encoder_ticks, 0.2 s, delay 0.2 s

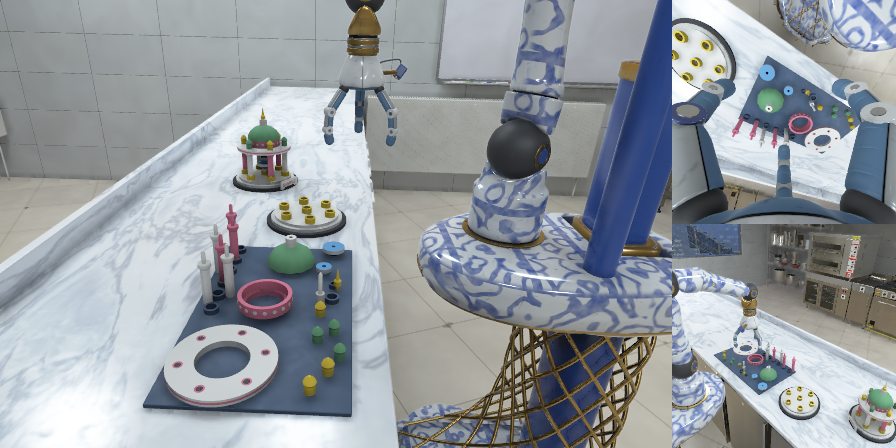R joints -36 -11 -40 118 -8 71 -91, 358 -52 300, -1 0 -100, 0 100 0, 117, tips 0 -67 147, 57 33 147, -57 33 147. Torso joints 580. Base. Camera 389 849 509, 1 -91 -41, -100 -2 2
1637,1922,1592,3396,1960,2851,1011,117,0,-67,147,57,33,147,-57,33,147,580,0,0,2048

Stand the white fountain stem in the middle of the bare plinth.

1589,2039,1648,3415,2045,2737,1073,90,0,-57,147,43,25,147,-43,25,147,580,0,0,2048
